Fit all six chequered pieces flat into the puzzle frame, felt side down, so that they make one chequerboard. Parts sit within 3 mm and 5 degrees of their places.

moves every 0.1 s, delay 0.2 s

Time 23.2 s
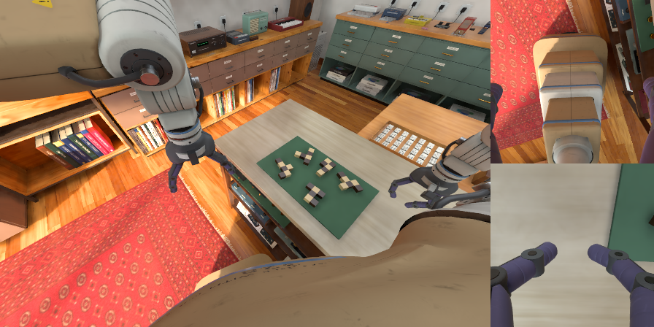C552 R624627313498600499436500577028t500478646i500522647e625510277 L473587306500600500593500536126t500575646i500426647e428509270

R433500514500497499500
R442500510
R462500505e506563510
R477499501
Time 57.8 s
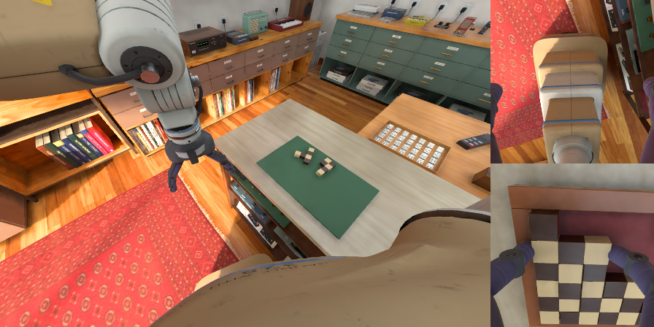C552 R655636269501600499583500556068t500457646i500542647e629537226 L473587306500600500593500536126t500575646i500426647e427509270

Rt500496500i500505500
Rt500499500i500503500
hold
R498496498t500501500
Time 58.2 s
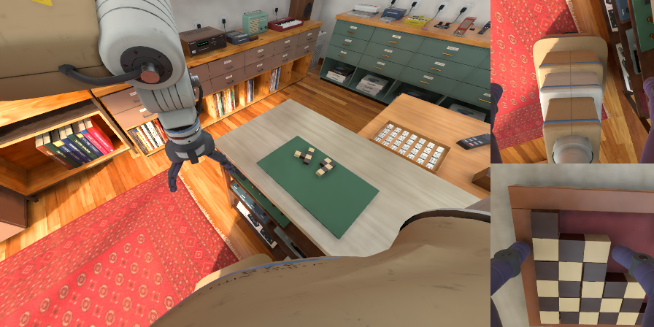C552 R655636269501600499583500556077t500452646i500546646e629537226 L473587306500600500593500536126t500575646i500426647e428509270

R498487498
R496482502500498500500
R494485509500495500500
R490489521500491501500
R485492534500486501500
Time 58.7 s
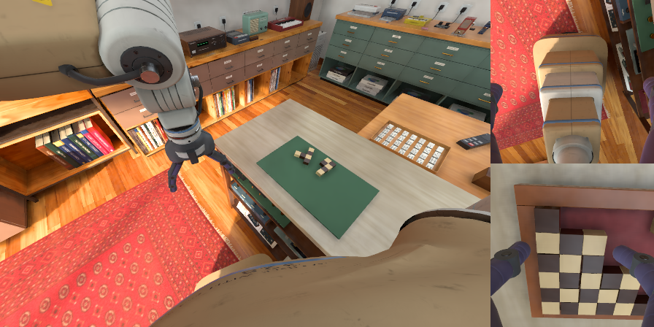C552 R655630270501600499582500558076t500453646i500546646e629533226 L473587306500600500593500536126t500575646i500426647e428509270

R480494545500482500500
R475496552500479500500e513497561
R471498554500477501500e511500563
R469500552500477501500
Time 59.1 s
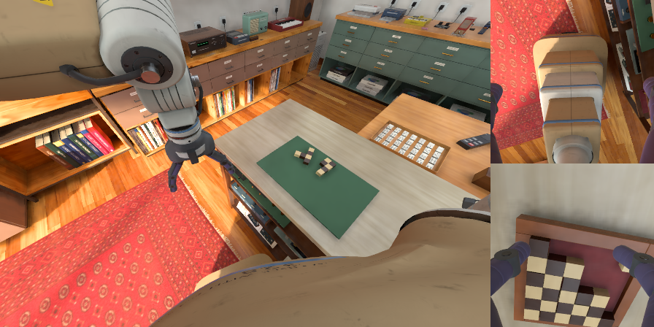C552 R649627286501600499568500574076t500453646i500546646e633531240 L473587306500600500593500536126t500575646i500426647e428509270

R468500551501477501500
R466501548501477500500
R464500546501477500500
R462499545500477501500
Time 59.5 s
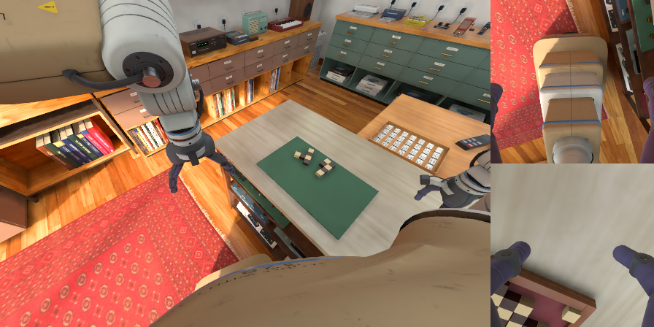C552 R637628308501600499540500592076t500453646i500546646e634534259 L473588306500600500593500536126t500575646i500426647e427510270

R460499544500476501500
R458500542500477500500
R457500539500477500500
R454500538500476500500
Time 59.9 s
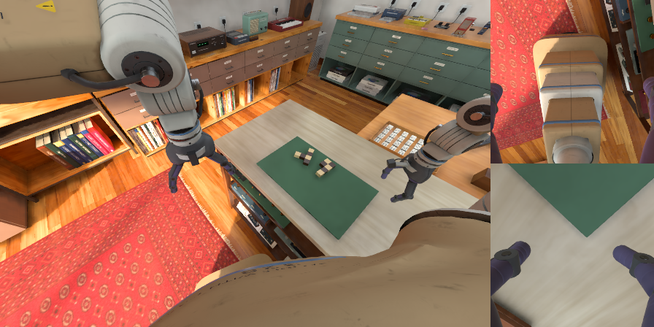C552 R622628327500600500507500600076t500453646i500546646e630538278 L473588306500600500593500536126t500575646i500426647e427510270

R453500536500476501500
R452500533500477501500
R453502529500478500500e463506546
R454504526501480500500e462500542
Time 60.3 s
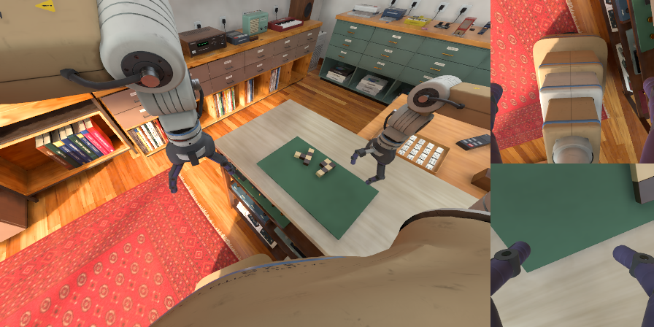C552 R604628344500600499473501596076t500453646i500546646e620542297 L473588306500600500593500536126t500575646i500426647e427510270

R463504520501484500500e465496535
R473506512500488500500
R485507504500494500500
R493507499
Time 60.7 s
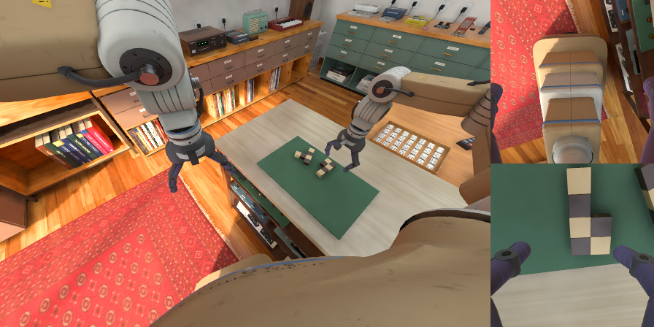C552 R587629355500600499448501586076t500453646i500546646e608540309 L473587305500600500593500536126t500575646i500426647e428509270

hold
R498502496
R498500496500500500500
R498500496
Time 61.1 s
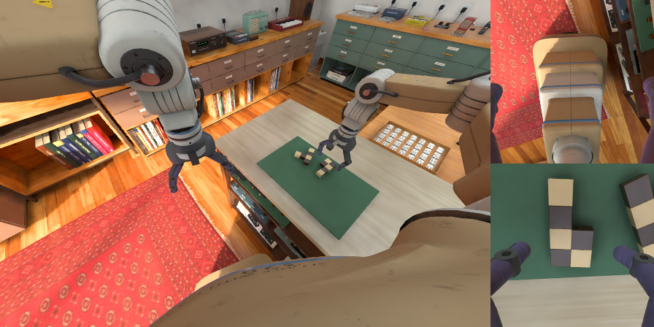C552 R585632356500600499445501584076t500453646i500546646e607541310 L473587305500600500593500536126t500575646i500426647e428509270

hold
R498502495500500500500t500504500i500495500
R498506495
R499510495t500504500i500495500
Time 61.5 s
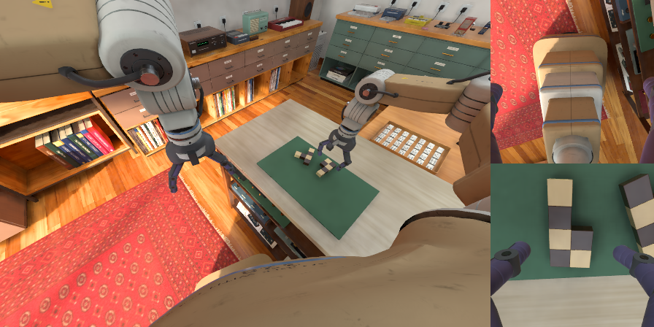C552 R585632356500600500445500584075t500454646i500545646e607541310 L473587305500600500593500536126t500575646i500426647e428509270

R499514495500500500500t500505500i500495500
R498513496t500505500i500495500
R498510496t500501500i500499500
R498506496t500508499i500487498
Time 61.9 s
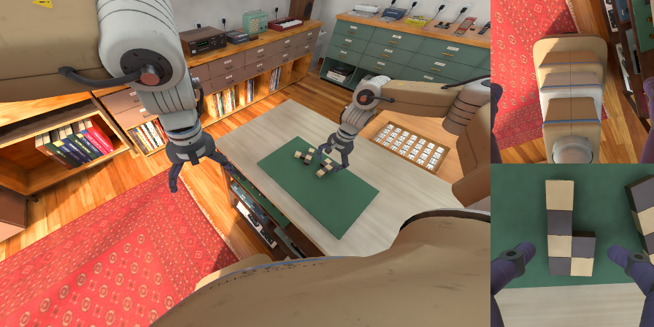C552 R585637356500600500445500584062t500460646i500539646e606543310 L473587305500600500593500536126t500575646i500426647e428509270

Rt500501500i500499500
Rt500510499i500486498
Rt500498501i500504501
hold
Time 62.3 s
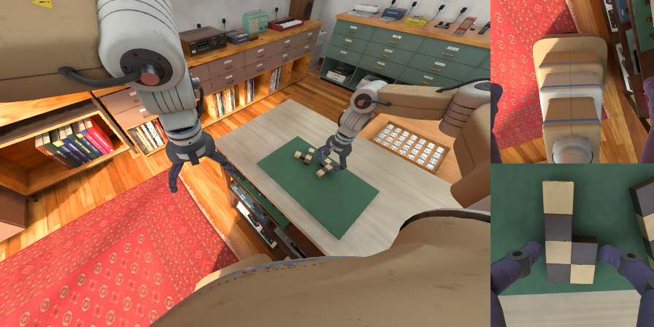C552 R585639356500600500445500584051t500465645i500532646e606544311 L473587305500600500593500536126t500575646i500426647e428509270

Rt500500501i500500501
Rt500514497i500480496
Rt500505500i500496500
Rt500501500i500499500
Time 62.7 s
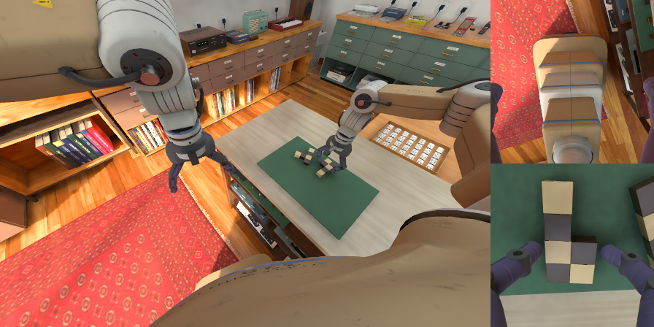C552 R585639356500600500445500584044t500468646i500529646e606544311 L473587305500600500593500536126t500575646i500426647e428509270

Rt500513497i500483495
Rt500525492i500466487
Rt500531488i500458480
Ri500458480
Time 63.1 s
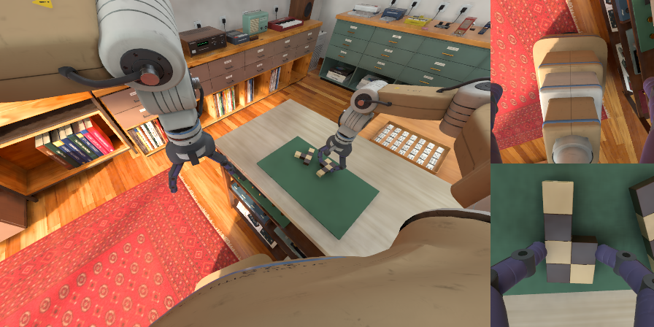C552 R585639356500600500445500584041t500470646i500528646e606544311 L473587305500600500593500536126t500575646i500426647e428509270

R499495496t500530488i500457479
R499485496
R501480493500498500500
R506480489500496500500
R517484481500491500500
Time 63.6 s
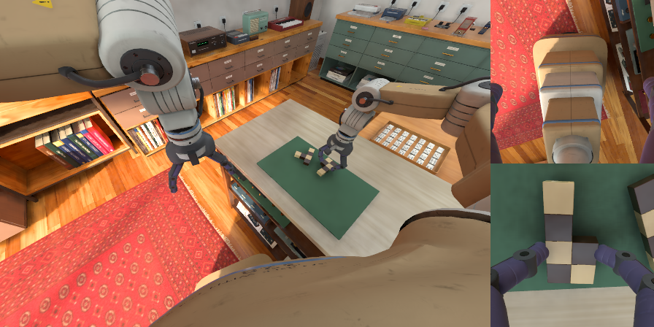C552 R585635356500600500445500584040t500471645i500528646e608542309 L473587305500600500593500536126t500575646i500426647e428509270

R528488472499486500500
R538491464499482500500
R543494459499478500500
R545496457500477500500
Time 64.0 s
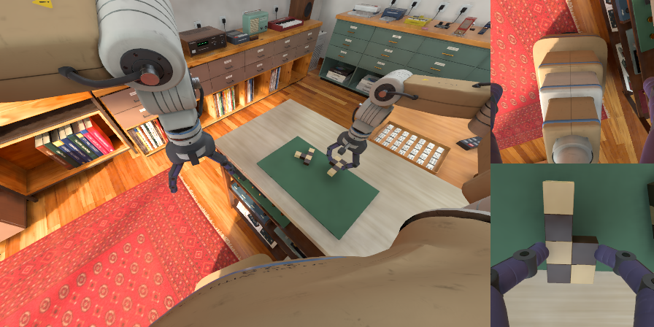C552 R595629348500600500432500574040t500471645i500528646e619539299 L473587305500600500593500536126t500575646i500426647e428509270

R547498454499476500500
R546500455499477500500
R546500455499476500500
R545500456500476500500
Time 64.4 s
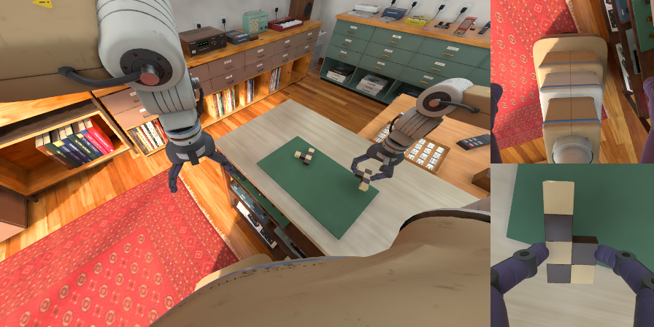C552 R614627331499600500412499548040t500471645i500528646e630539278 L473587306500600500593500536126t500575646i500426647e427509270

R545500456500476500500e506490473 Le525502501
R545500455500476499500e503487477
R546499455500476499500e501488483
R545499455500476499500
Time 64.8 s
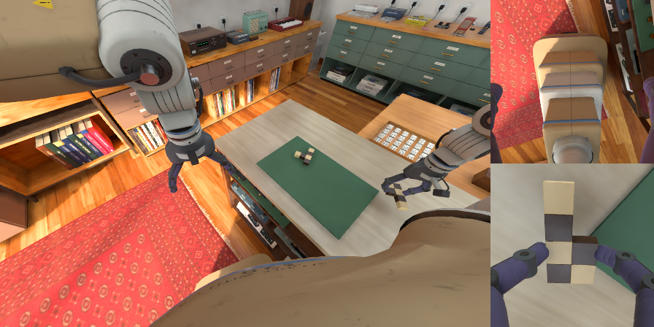C552 R634628314499600500401499515040t500471645i500528646e634535259 L473587306500600500593500536126t500575646i500426647e427509270

R545499454500476500500
R544500454500476500500
R543501455500476499500
R542501456500477499500
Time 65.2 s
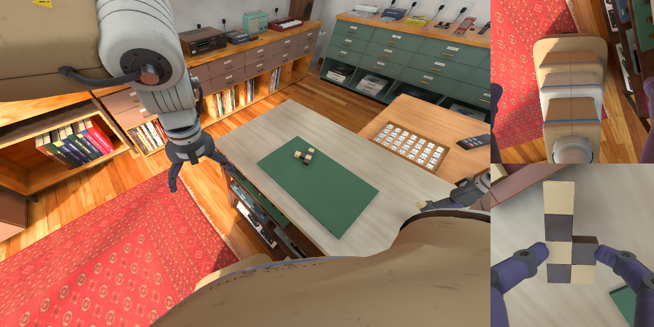C552 R654627296499600500402499482040t500471645i500528646e633529248 L473587306500600500593500536126t500575646i500426647e427509270

R538502459500478499500
R530503465500482500500
R519504475500488500500
R510505485500493499500
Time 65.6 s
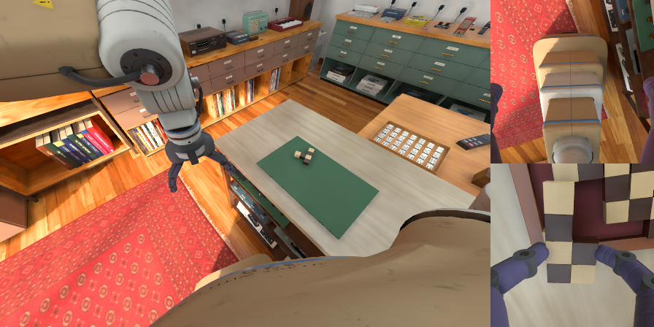C552 R671628280499600500412499452040t500471645i500528646e633526247 L473587306500600500593500536126t500575646i500426647e427509270

R502506493
hold
hold
R495501497
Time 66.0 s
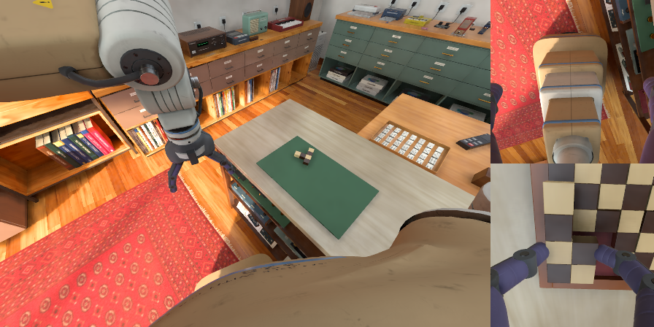C552 R676630275500600500417500444040t500471645i500528646e633527247 L472587306500600500593500536126t500575646i500426647e427509270

hold
hold
R496501498500500501500
R496503498501500502500
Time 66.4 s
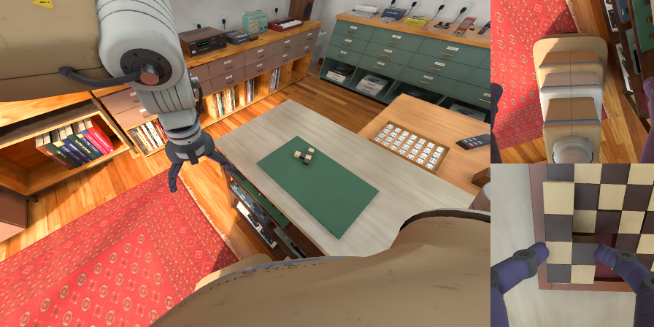C552 R676630275500600500417500444040t500471645i500528646e633527247 L473587306500600500593500536126t500575646i500426647e427509270

R496504498
R496505497
R496505497
R496505497
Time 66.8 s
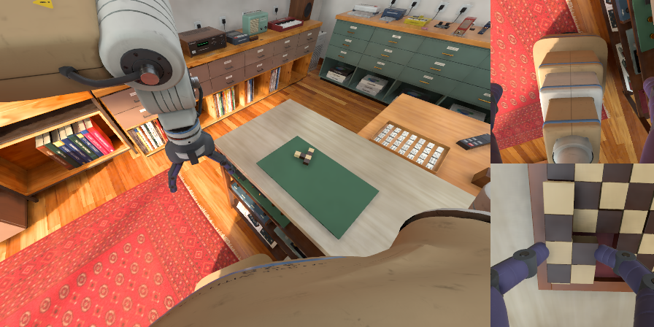C552 R676632275498600500417499444040t500471645i500528646e633528248 L473587306500600500593500536126t500575646i500426647e427509270

R496505497
R495506496
R495506497
R495506497
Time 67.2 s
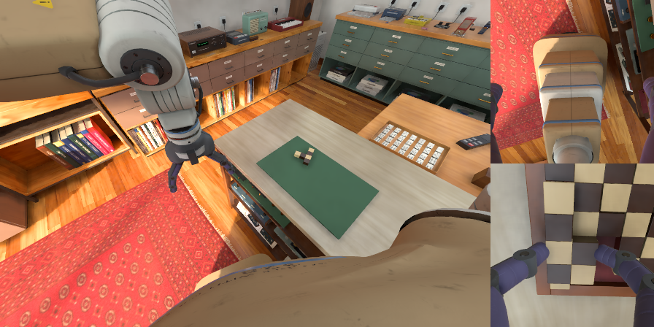C552 R676634275499600500417499444040t500471645i500528646e633529248 L473587306500600500593500536126t500575646i500426647e427509270

R495498498 L497502496
hold
hold
hold
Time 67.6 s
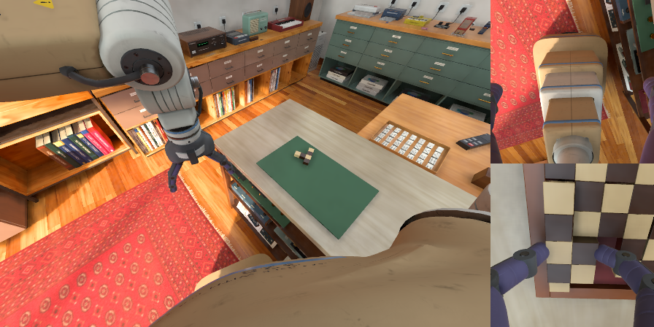C552 R676634275499600500417499444040t500471645i500528646e633529248 L472587306500600500593500536126t500575646i500426647e427509270

hold
hold
R496497497
R496493497
R496493497
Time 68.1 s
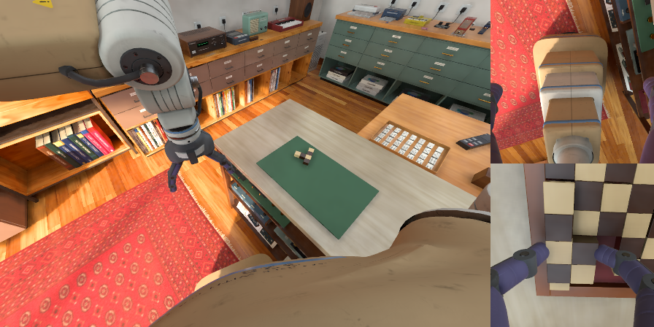C552 R676633275499600500417499444040t500471645i500528646e633529248 L472587306500600500593500536126t500575646i500426647e427509270

R496496497
R497500497
R497502496
R496502497
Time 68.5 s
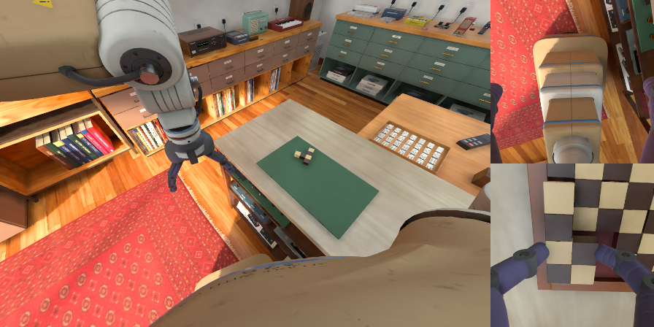C552 R676631275499600500417499444040t500471645i500528646e633528248 L472587306500600500593500536126t500575646i500426647e427509270

R496501497501500500500
hold
R496500497
hold
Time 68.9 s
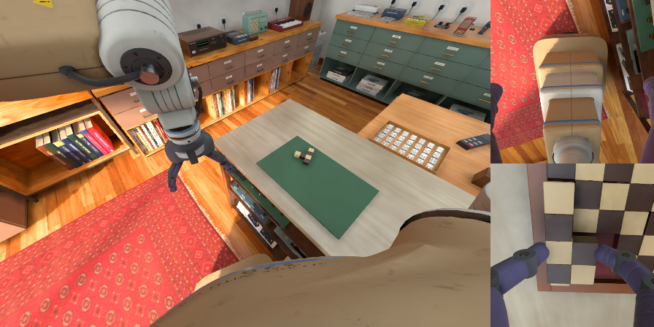C552 R676632275499600501417500444040t500471645i500528646e633528247 L472587306500600500593500536126t500575646i500426647e427509270

R496501497499500500500
R496501497498500499500
R496503497498501499500
R496505498
R496505497
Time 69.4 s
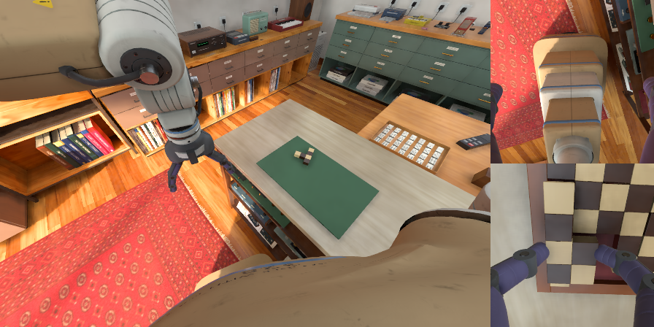C552 R676632275500600499418499443040t500471645i500528646e633528248 L472587306500600500593500536126t500575646i500426647e427509270

R496505497
R495506497
R495506497
R496504497
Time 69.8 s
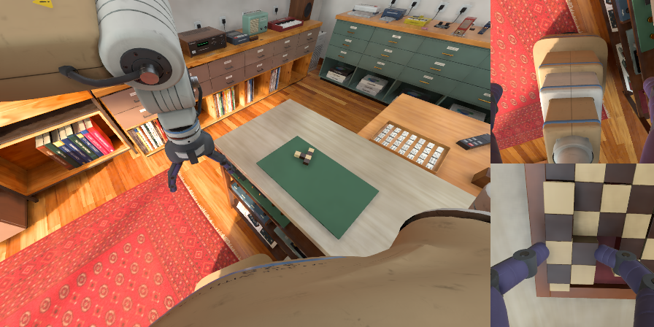C552 R676634275500600499417499444040t500471645i500528646e634529249 L472587306500600500593500536126t500575646i500426647e427509270

R497503497
hold
R496501497
hold
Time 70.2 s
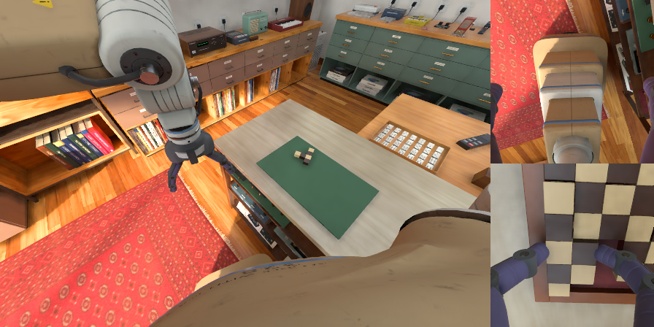C552 R676636275500600499417499444040t500471645i500528646e634530249 L472587306500600500593500536126t500575646i500426647e427509270

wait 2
Rt500522493i500466486
Rt500508498i500487497
Rt500499500i500501500
Rt500497500i500503500
Rt500497500i500503500
hold
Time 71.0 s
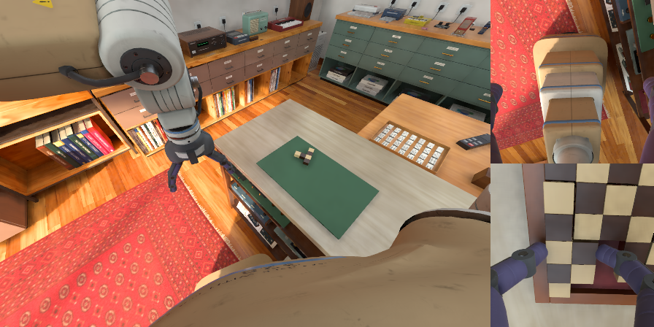C552 R676636275500600499417499444045t500469645i500530646e634530249 L472587306500600500593500536126t500575646i500426647e427509270

R495499497i500502500
R496492497
R495485498t500499500i500502500
R491484502500497501500
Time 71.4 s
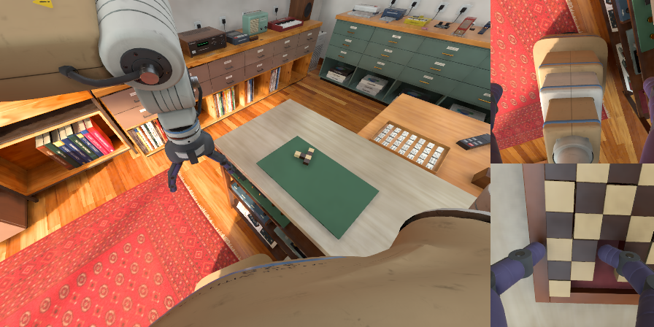C552 R676635276500600499417500444049t500467645i500532646e633529249 L472587306500600500593500536126t500575646i500426647e427509270

R484488508500493501500t500499501
R475491519500488500500
R466494529500483500500
R459496537500478501500
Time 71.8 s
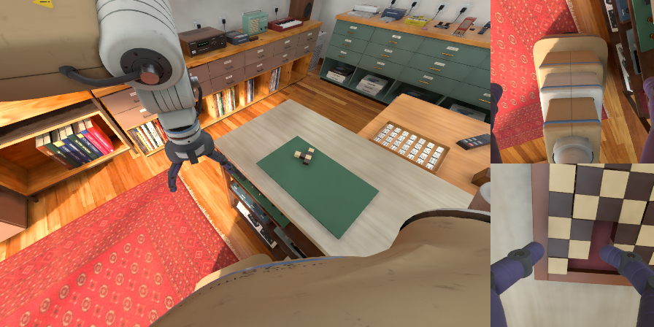C552 R671629280500600499423500436051t500466646i500533646e633524248 L472587306500600500593500536126t500575646i500426647e427509270

R454498541500475501500e502509533
R452499542500475501500e502513535
R451500542500475500500e501514540
R452500540500475500500e500516543
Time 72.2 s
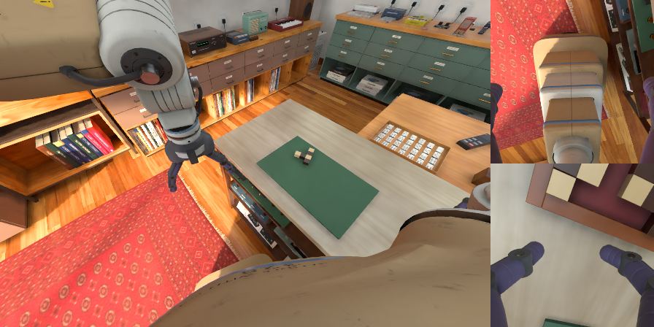C552 R654627297501600499448499414051t500466646i500533646e633523253 L472587306500600500593500536126t500575646i500426647e427509270

R451500541500474501500e499521544
R450500541501474501500
R450500540500475501500
R451500538500475500500
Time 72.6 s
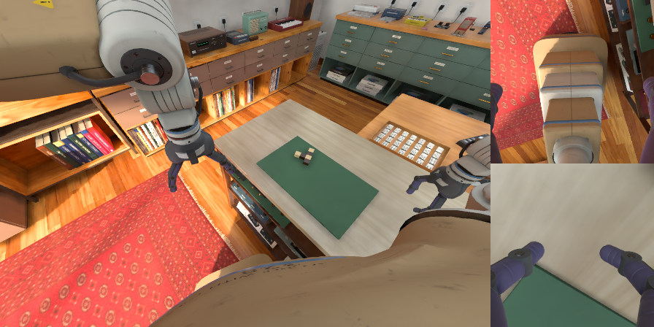C552 R634628315501600499483500401051t500466646i500533646e633528265 L472587306500600500593500536126t500575646i500426647e427509270

R449500538500475500500
R448500538500475500500
R448500538500475501500
R449500537500475501500
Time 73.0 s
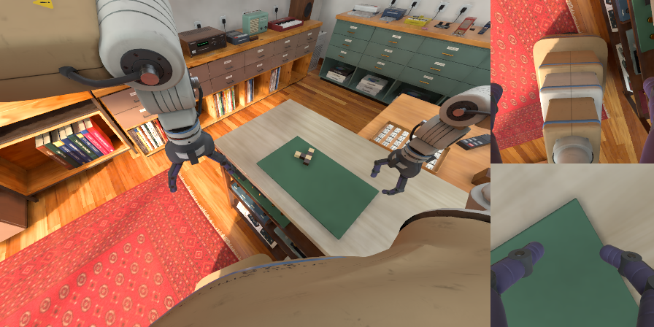C552 R614628331501600499519499402051t500466646i500533646e628537282 L472587306500600500593500536126t500575646i500426647e427509270

R449501535500475500500
R446500535500474500500
R447499535501475500500e454502550
R447500534501475500500e450495546
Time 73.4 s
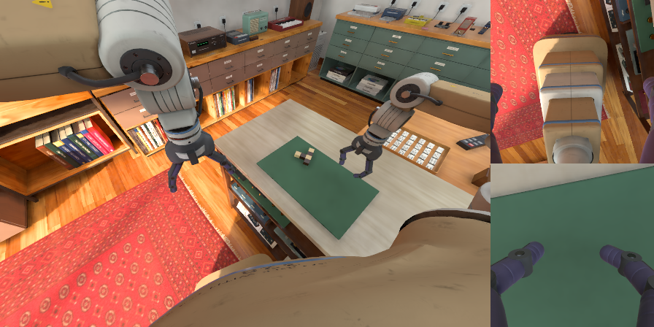C552 R593628347500600499553499415051t500466646i500533646e616545301 L473587306500600500593500536126t500575646i500426647e427509270

R448501532501476500500e445490543
R452502529501477500500e443488537
R457504526501480500500e442491530
R469506517501485500500 L498503494
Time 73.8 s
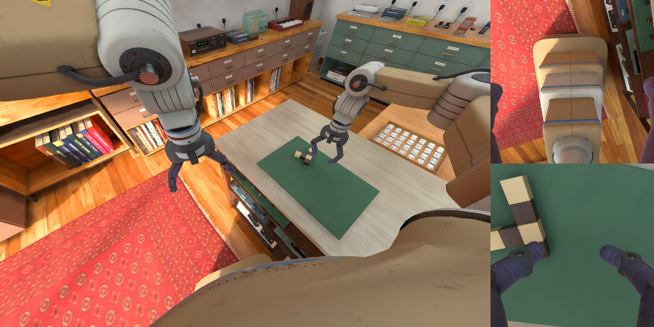C552 R573629362500600499579499439051t500466646i500533646e596540317 L473587306500600500593500536126t500575646i500426647e428509269

R479507509501490500500
R490508500
R496506496500499501500
R499504494
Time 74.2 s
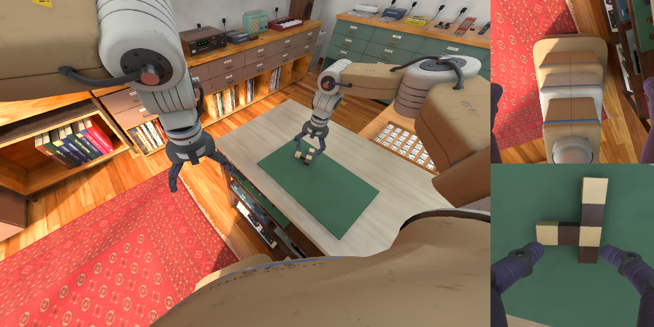C552 R564631369500600499588499452051t500466646i500533646e584539322 L473587306500600500593500536126t500575646i500426647e428509269

hold
hold
hold
R500504494500501499500t500488500i500512501
R501508494t500485500i500515501
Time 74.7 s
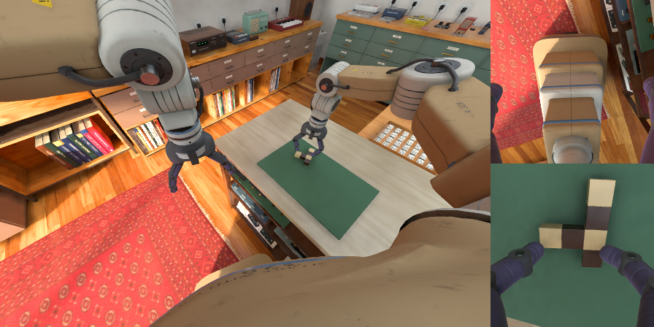C552 R563632369500600500588500452051t500466646i500533646e584540322 L473587306500600500593500536126t500575646i500426647e428509269

R500513494i500513500
R500515494
R499512493
R499507494
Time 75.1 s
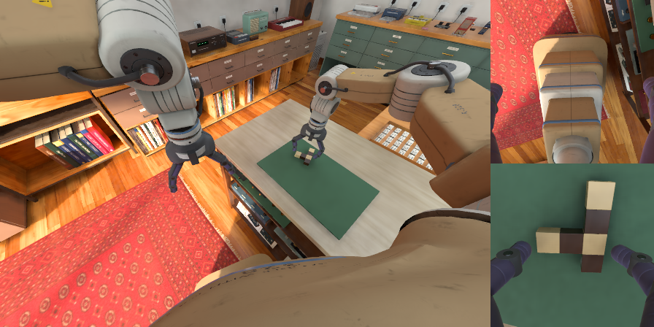C552 R564636369500600500588500452079t500452646i500547647e583543323 L473587306500600500593500536126t500575646i500426647e428509269

R499504493
hold
hold
R499500494
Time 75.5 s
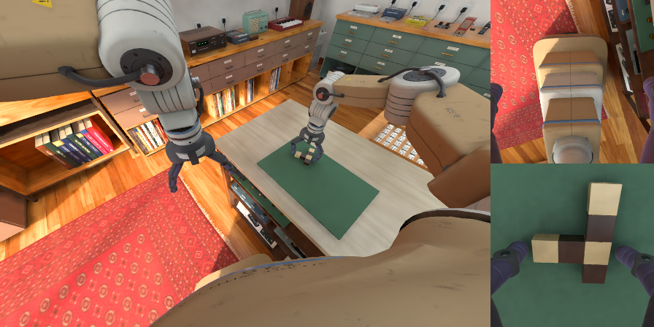C552 R564639369500600500588500452081t500451646i500549647e583544322 L473587306500600500593500536126t500575646i500426647e428509269

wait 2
Rt500506500i500495500
hold
Rt500504500i500495500
Rt500502500i500495500
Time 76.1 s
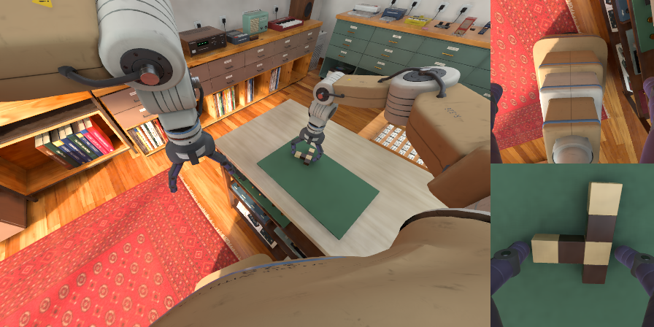C552 R564639369500600500588500452074t500455646i500545647e583544323 L473587306500600500593500536126t500575646i500426647e428509269

Ri500495500
Rt500503500i500495500
R499499493t500504499i500493499
R499491493t500517497i500475495
R500482493500501500500t500528494i500459488
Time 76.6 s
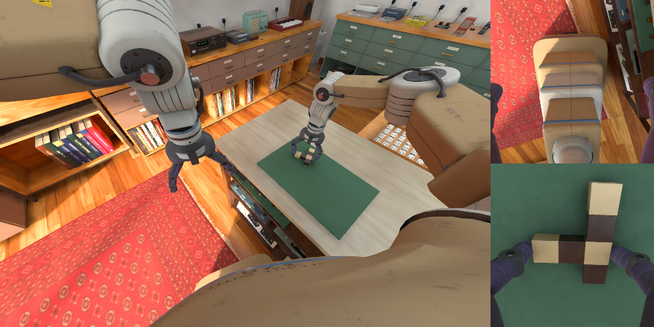C552 R564638369500600500588500452068t500457646i500541647e583544322 L473587306500600500593500536126t500575646i500426647e428509269

R504480491500505500500t500532492i500455485
R511482488499510500500t500534491i500453483
R520486482499519500500e515495494
R528490476499527500500e524497490
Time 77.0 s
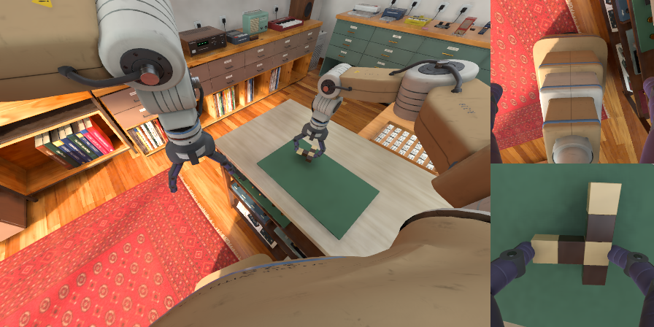C552 R566631368500600500584500446064t500459646i500539646e588540321 L473587306500600500593500536126t500575646i500426647e428509269

R535493470499533499500e529497485
R539496468499536500500e532500482
R539498467499538500500e531503480
R540500466499539500500e530506478 L498503494
